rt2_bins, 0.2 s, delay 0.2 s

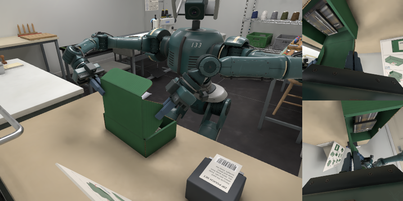R 534 -92 185, -3 85 -53, -100 -4 0, 7. L 512 160 170, 50 -45 -74, 67 74 0, 2. Base. Camera 930 487 501, -67 -58 -47, -65 76 -1

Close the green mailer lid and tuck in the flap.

0 128 128 128 128 128 128 255 128 128 128 128 128 128 255 128 128 128
